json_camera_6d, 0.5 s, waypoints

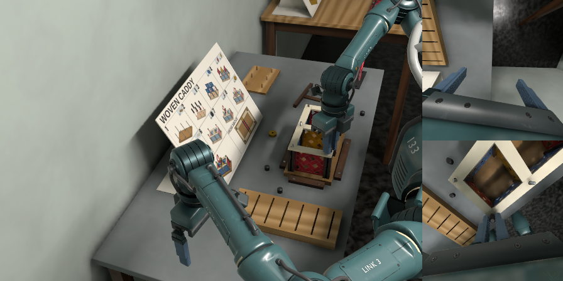R 318 18 1245, 8 78 62, 78 -43 44, 14. L -17 195 930, 8 77 63, -55 56 -62, 110. Base. Camera 954, -8 -77 -63
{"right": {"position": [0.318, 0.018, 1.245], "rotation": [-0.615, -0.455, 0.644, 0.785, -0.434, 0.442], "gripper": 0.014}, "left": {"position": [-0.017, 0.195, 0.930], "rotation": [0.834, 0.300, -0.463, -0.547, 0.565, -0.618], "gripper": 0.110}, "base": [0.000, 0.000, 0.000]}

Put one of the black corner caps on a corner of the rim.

{"right": {"position": [0.318, 0.024, 1.250], "rotation": [-0.608, -0.465, 0.644, 0.790, -0.435, 0.431], "gripper": 0.000}, "left": {"position": [-0.017, 0.194, 0.931], "rotation": [0.834, 0.300, -0.463, -0.547, 0.565, -0.618], "gripper": 0.110}, "base": [0.000, 0.000, 0.000]}
